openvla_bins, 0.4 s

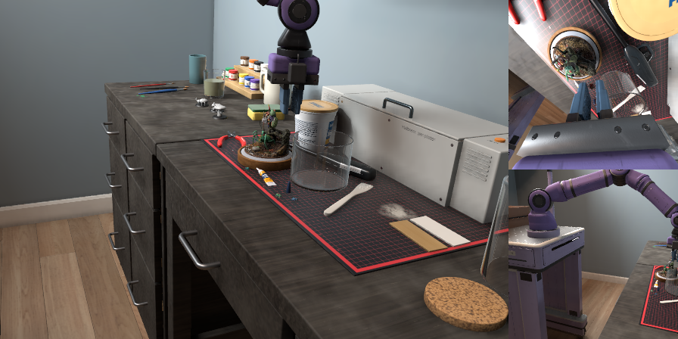R 73 -129 998, -6 94 35, 99 0 15, 13. Camera 358, 5 -93 -36

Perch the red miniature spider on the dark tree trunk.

127 152 137 127 129 127 28
